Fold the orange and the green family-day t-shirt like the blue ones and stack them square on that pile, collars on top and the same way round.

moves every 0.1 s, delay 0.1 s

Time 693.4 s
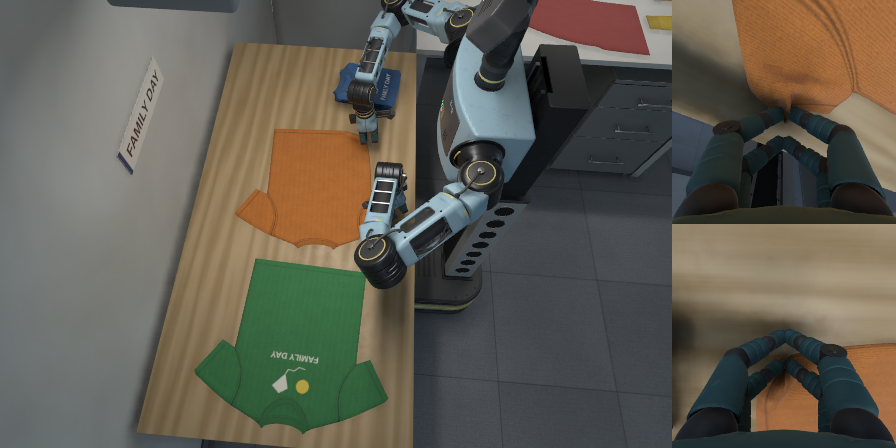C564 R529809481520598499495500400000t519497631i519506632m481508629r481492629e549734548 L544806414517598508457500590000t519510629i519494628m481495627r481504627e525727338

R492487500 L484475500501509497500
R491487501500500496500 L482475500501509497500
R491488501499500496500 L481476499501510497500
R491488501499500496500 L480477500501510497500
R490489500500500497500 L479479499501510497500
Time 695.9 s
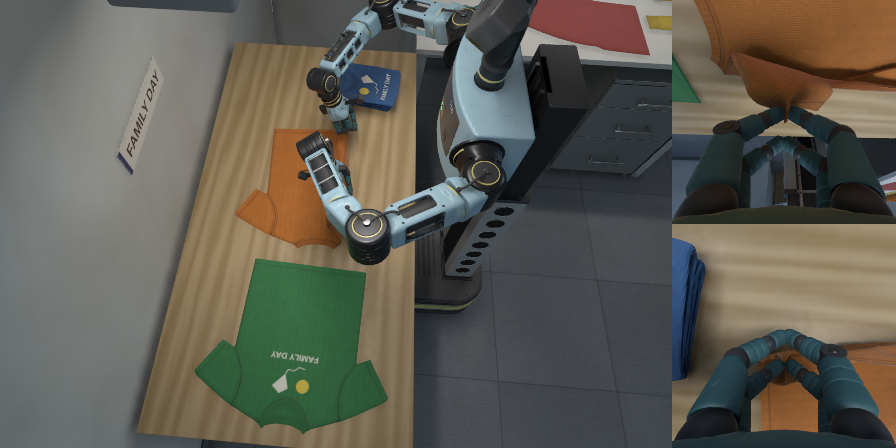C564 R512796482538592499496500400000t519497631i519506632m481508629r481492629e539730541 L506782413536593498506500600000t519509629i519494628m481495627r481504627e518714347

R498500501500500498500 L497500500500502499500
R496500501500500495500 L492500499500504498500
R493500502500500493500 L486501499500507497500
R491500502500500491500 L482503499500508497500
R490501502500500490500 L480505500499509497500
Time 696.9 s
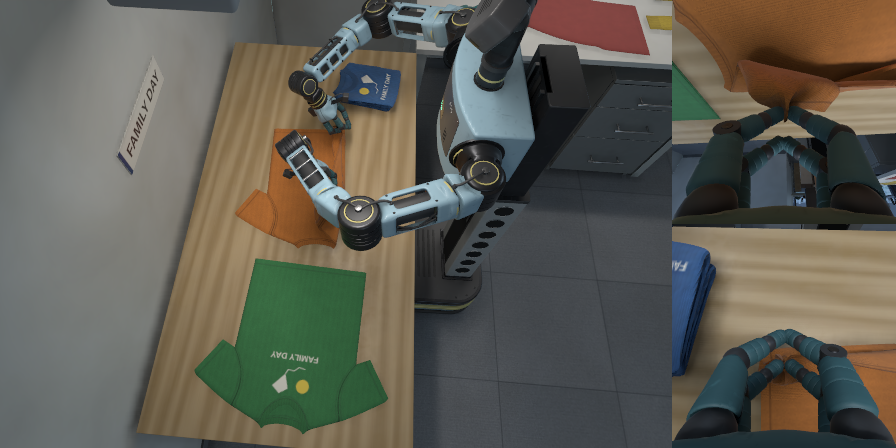C564 R506796484555583498496500400000t519497631i519506632m481508629r481492629e533733533 L495785413542590490522500598000t519509629i519494628m481495627r481504627e514717357

R488504501500499488500 L477515499499508496500
R489505501500499488500 L478517499499507496500
R490507501500499489500 L479520500498507496500
R490508501500499489500 L480521500498507497500
R491509501500499490500 L482521500498506497500
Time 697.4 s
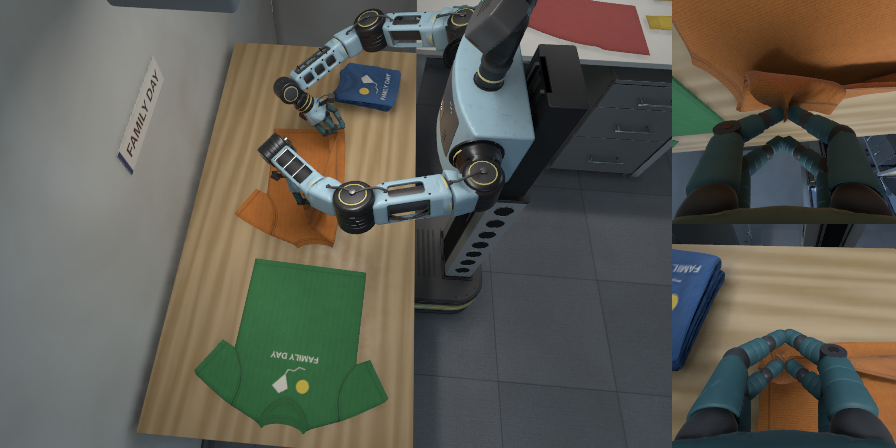C564 R501798484569572498496500400000t519497631i519506632m481508629r481492629e528735521 L486791413547587484533499594000t519509629i519494628m481495627r481504627e512722369

R493509500500500491500 L484521500499505497500
R497510500500500491500e490503452 L486519500499505498500
R497507500500500493500e492499451 L489517500499504499500
R496502501 L494511500499503499500
hold
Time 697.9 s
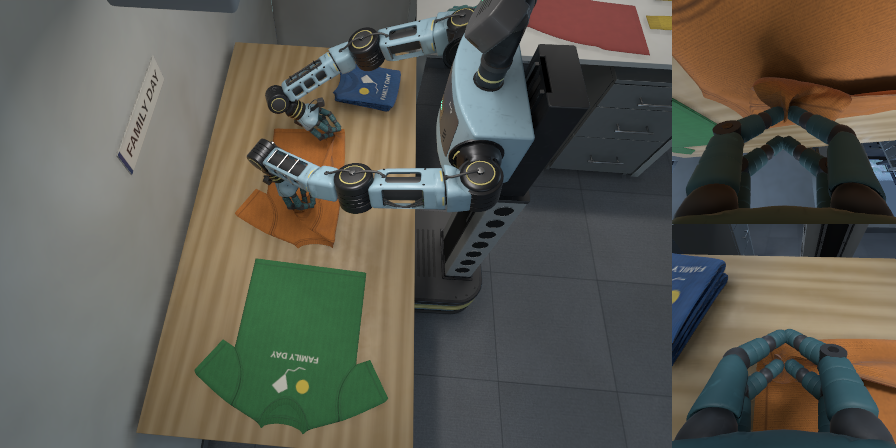C564 R499802484579562498497500400000t519497631i519506632m481508629r481492629e524738504 L479799413550584479540499592000t519509629i519494628m481495627r481504627e514729386

R499498500
hold
hold
hold
hold
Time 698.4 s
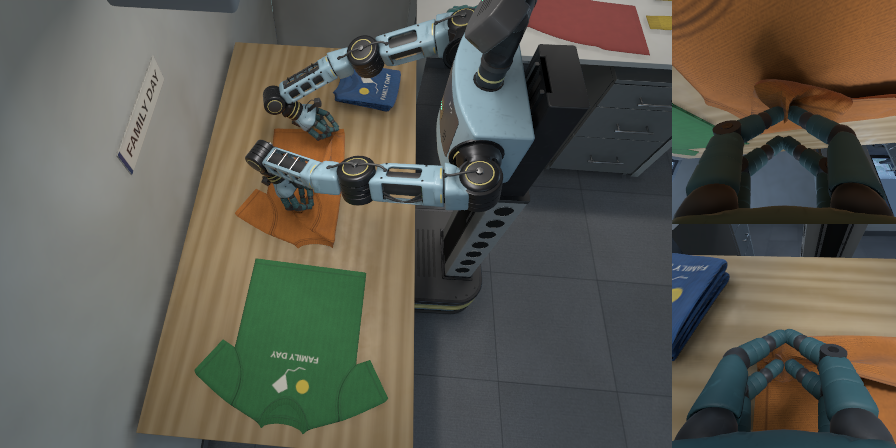C564 R497802485579561498497500400000t519497631i519506632m481508629r481492629e523737498 L478801413550584478541500591000t519509629i519494628m481495627r481504627e515731391

hold
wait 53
R505497500500500502500 L507493499500499501500
R508495500500500503500 L513487499501497502500
R511492500500500504500 L519480499501496503500
R514491499500500505500 L524476499501494503500
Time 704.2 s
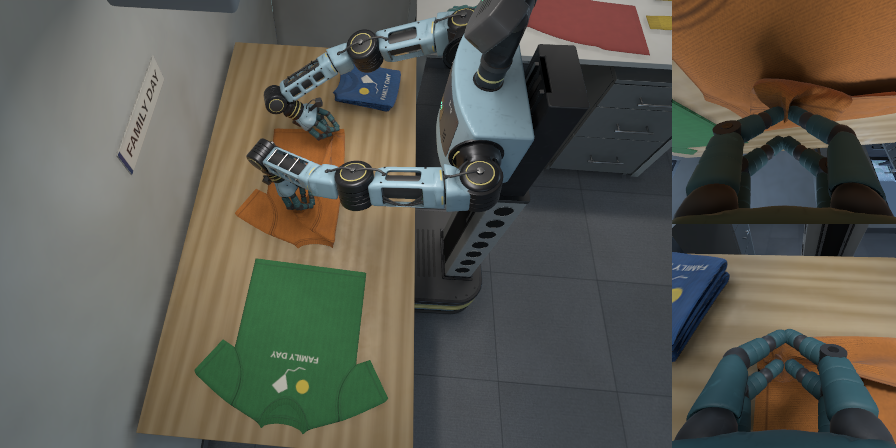C564 R498801485578563498497500400000t519497631i519506632m481508629r481492629e523736503 L479799413549584479540500592000t519509629i519494628m481495627r481504627e514729386

R515491499500500505500 L527474499501493503500
R516491499500500506500 L530474499501493502500
R517492499500500506500 L532476499502492502500
R517493499500501507500 L534479499502492503500
R518495499500501507500e508489526 L535484499502491503500
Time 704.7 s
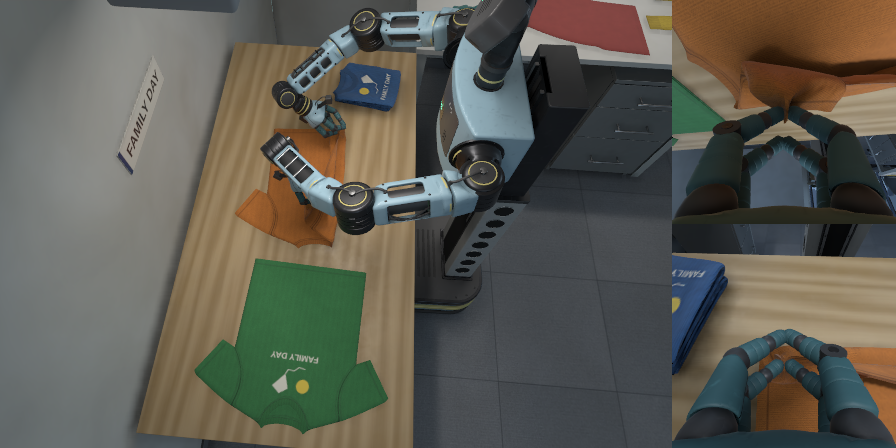C564 R503799484573569499498501400000t519497631i519506632m481508629r481492629e525731518 L490790413547587484531500595000t519509629i519494628m481495627r481504627e513722368

R518497499500501507500e508490523 L537490499501491504500
R519498499500500506500e508492520 L537494499501490504500
R519500499500500506500e508492519 L538497499501489504500
R518500499500500506500e509495518 L537500499501489504500e510495475
R518501499500500506500e508494516 L536501500501490504500
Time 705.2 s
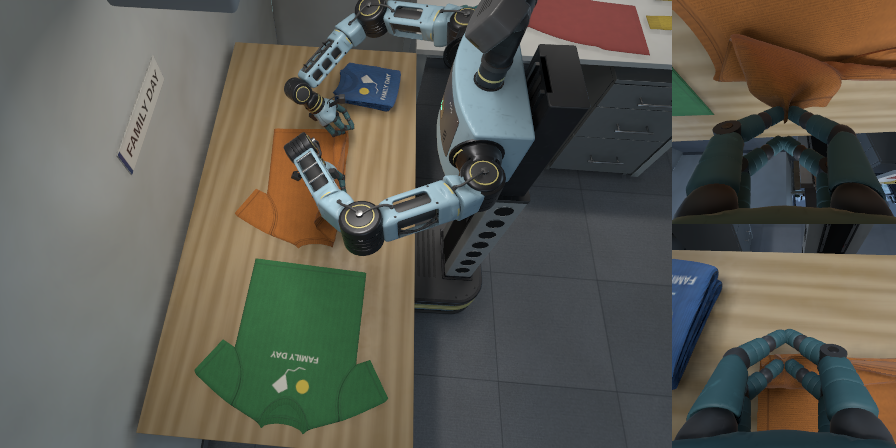C564 R510798484566575499497501400000t519497631i519506632m481508629r481492629e529727528 L504787413543590491519500598000t519509629i519494628m481495627r481504627e516718354

R517501499500500505500e508496514 L534503500501491504500
R516503500500500505500 L532504500501491503500
R514503499500500504500 L529504500501492503500
R512503499500500504500 L524504500501493502500
L517503500
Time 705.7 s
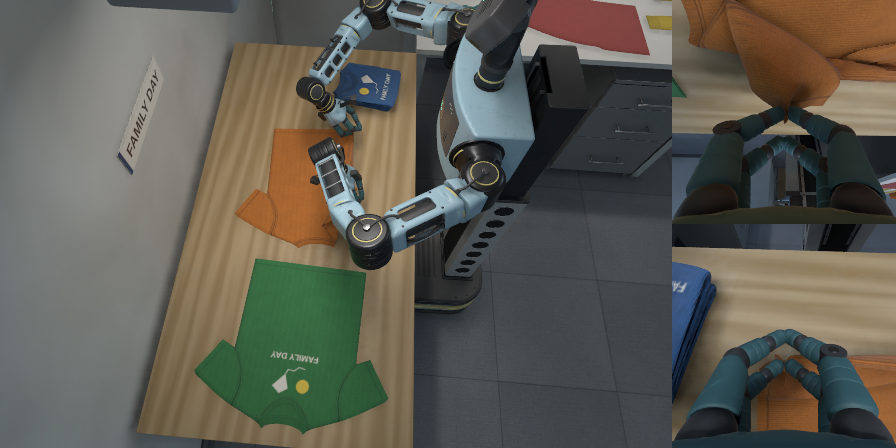C564 R516799484560580499497501400000t519497631i519506632m481508629r481492629e532725534 L516788413538592497507500600000t519509629i519494628m481495627r481504627e519718345

R505500500
L504501500500499500500
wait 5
L502499499
hold
hold
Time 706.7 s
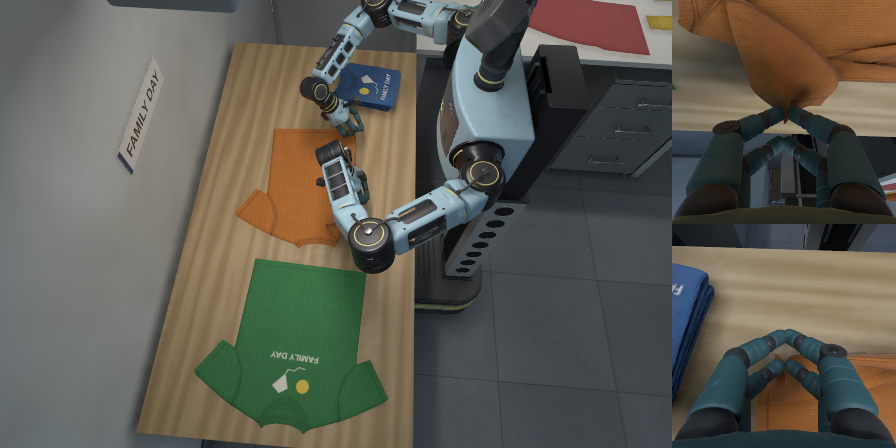C564 R517799484559581499497501400000t519497631i519506632m481508629r481492629e533725536 L519789413538593499504500600000t519509629i519494628m481495627r481504627e520718343

hold
R504500500500500502500 L507500500500498502500
R506501499500500504500 L513500500500495503500
R509501499500500507500 L520500500500493505500
R511501499500500508500 L524500500500491506500
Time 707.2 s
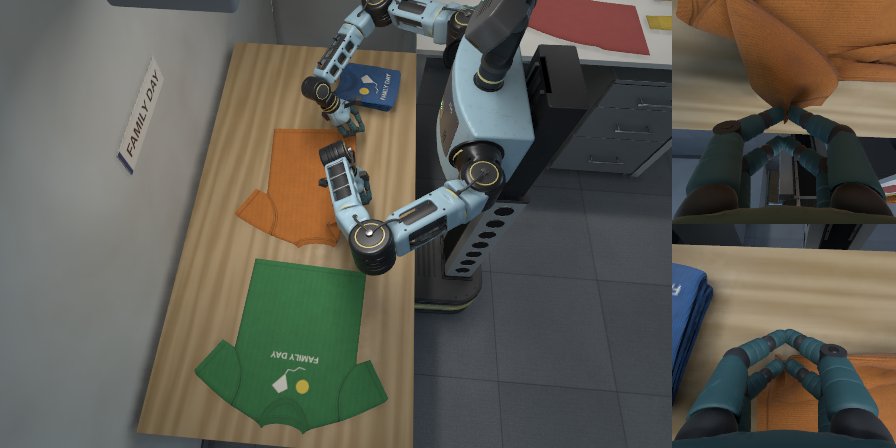C564 R518800484557582499497500400000t519497631i519506632m481508629r481492629e534725536 L521789413536593500501500600000t519509629i519494628m481495627r481504627e521718342

R513502499500500510500 L526501501500490506500
R514503499500500510500 L528502501499489507500
R514504499501500511500 L528503501499488507500
R514505499500500512500 L528504501499487507500
R514506499500500512500 L528508501500487506500
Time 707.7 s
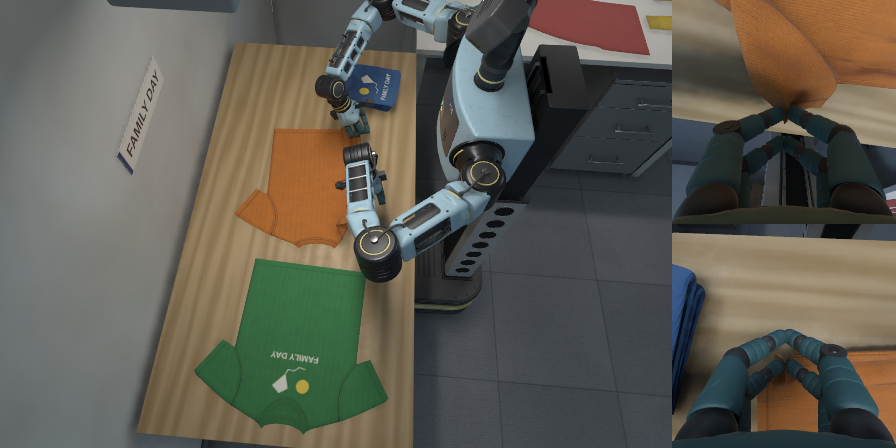C564 R522801483545589499497501400000t519497631i519506632m481508629r481492629e537723541 L531790413527596503486500599000t519509629i519494628m481495627r481504627e524718338

R514506498500500512500 L527511501500487505500e502502498
R514506498500500511500 L526516501499488503500e500506500
R513507498500500511500 L524519501499489503500
R511508498500500510500 L522523501499490503500
R511508498500500509500 L520524500499490503500
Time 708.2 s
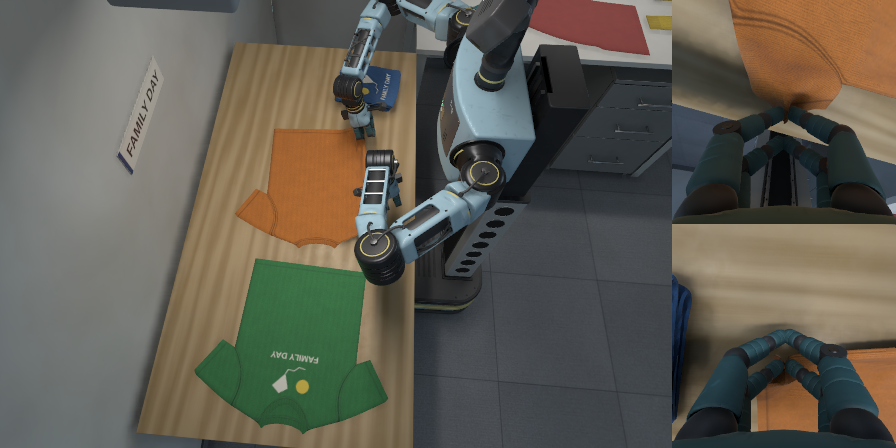C564 R527804483530595500497500400000t519497631i519506632m481508629r481492629e542723546 L541796414520598506470500595000t518509629i519494628m481495627r481504627e524719337

R509507498500500508500 L517523500499491502500
R508507498500500507500 L514520500500492502500
L509513500500495502500
L506507500
hold
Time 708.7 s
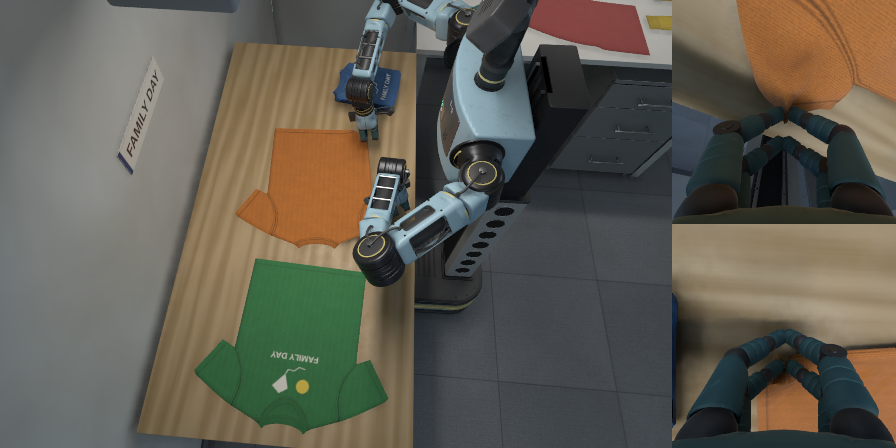C564 R530807482521598500497500400000t519497631i519506632m481508629r481492629e544723548 L546803414516598507460500592000t518509629i519494628m481495627r481504627e524725339

hold
hold
R499496500500500498500 L496492499500502499500
R496492500500500496500 L490484499501504498500
R493490501500500494500 L485479499501506497500
R492490501500500493500 L483478499501507497500
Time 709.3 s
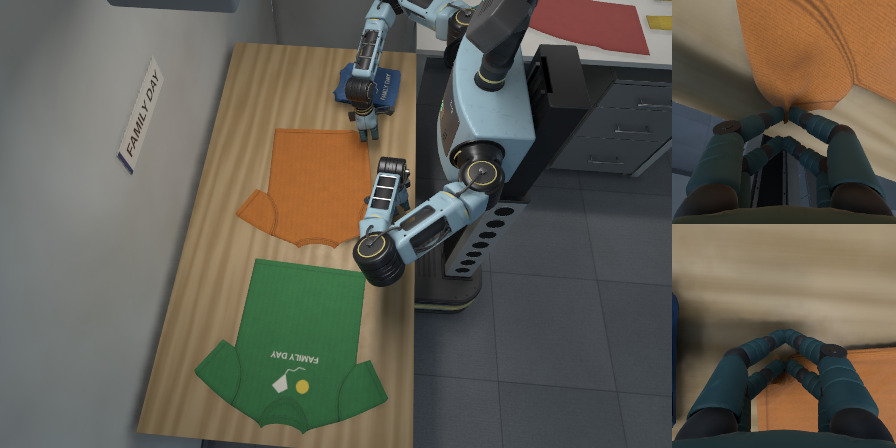C564 R529806482522597499497500400000t519497631i519506632m481508629r481492629e544723547 L545802414517598507461500592000t518509629i519494628m481495627r481504627e525725338

R491490501500500493500 L482479499501507497500
R490490501500500493500 L482480499501508496500
R490491501500500492500 L481481498502508496500
R490491500500500492500 L480482498502508496500
R489492500500500492500 L478484498502508496500
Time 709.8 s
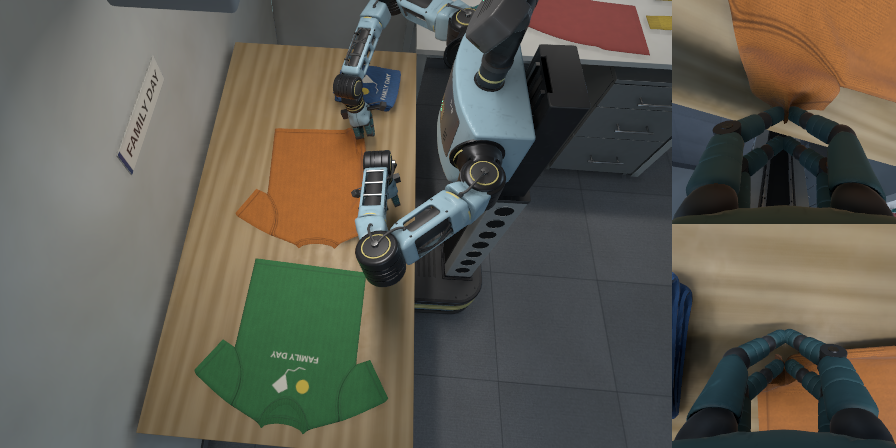C564 R526803483532595499497500400000t519497631i519506632m481508629r481492629e542722546 L538794414522597507471500596000t518509629i519494628m481495627r481504627e525719336

R489493500500500492500e489496490 L477486498501508495500
R488494501500500492500e489499489 L477488498501508495500
R488495501500500492500e489498489 L476490498501508495500
R488495501500500492500e490502489 L475491498501508495500
R488495501500500492500e490503488 L475493498501508495500
